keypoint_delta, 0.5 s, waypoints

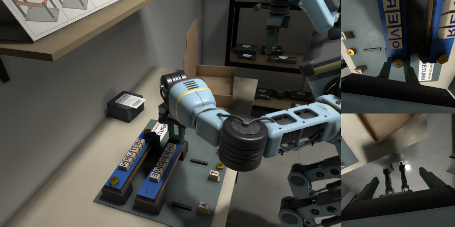R 385 419 1028, 0 100 0, 50 0 87, 110. L -7 610 715, 0 100 0, -77 -1 64, 33. Base. Camera 694, -3 58 81, 100 4 0

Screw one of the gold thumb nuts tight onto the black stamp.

R500500500 L500500500493499444508499556 B500500500
